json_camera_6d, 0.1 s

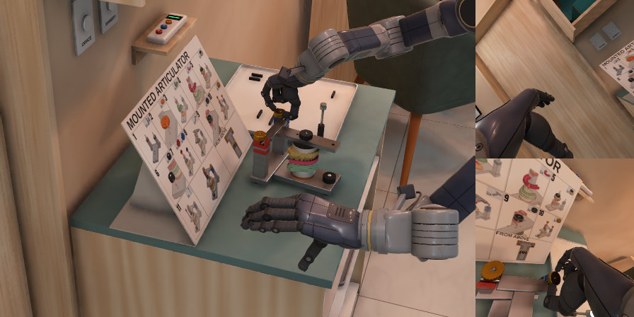R 98 -101 1835, -3 83 56, -66 -44 61, 16, tips 18 26 107, 17 67 108, 6 45 63, -10 42 56, -22 42 51. L 63 123 1212, -67 50 55, 70 68 23, 96, tips 15 12 123, 21 -106 124, 4 -106 125, -13 -107 122, -28 -104 102. Base. Camera 1054, 3 -83 -56
{"right": {"position": [0.098, -0.101, 1.835], "rotation": [-0.750, 0.352, -0.560, -0.661, -0.436, 0.611], "gripper": 0.016, "thumb": [0.018, 0.026, 0.107], "index": [0.017, 0.067, 0.108], "middle": [0.006, 0.045, 0.063], "ring": [-0.010, 0.042, 0.056], "little": [-0.022, 0.042, 0.051]}, "left": {"position": [0.063, 0.123, 1.212], "rotation": [0.257, -0.535, 0.805, 0.698, 0.678, 0.228], "gripper": 0.096, "thumb": [0.015, 0.012, 0.123], "index": [0.021, -0.106, 0.124], "middle": [0.004, -0.106, 0.125], "ring": [-0.013, -0.107, 0.122], "little": [-0.028, -0.104, 0.102]}, "base": [0.000, 0.000, 0.000]}

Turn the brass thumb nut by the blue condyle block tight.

{"right": {"position": [0.097, -0.102, 1.836], "rotation": [-0.404, 0.503, -0.764, -0.914, -0.250, 0.319], "gripper": 0.022, "thumb": [0.017, 0.022, 0.107], "index": [0.016, 0.073, 0.108], "middle": [0.006, 0.044, 0.067], "ring": [-0.010, 0.041, 0.059], "little": [-0.022, 0.041, 0.053]}, "left": {"position": [0.063, 0.123, 1.212], "rotation": [0.257, -0.535, 0.805, 0.698, 0.678, 0.228], "gripper": 0.096, "thumb": [0.015, 0.012, 0.123], "index": [0.021, -0.106, 0.124], "middle": [0.004, -0.106, 0.125], "ring": [-0.013, -0.107, 0.122], "little": [-0.028, -0.104, 0.102]}, "base": [0.000, 0.000, 0.000]}
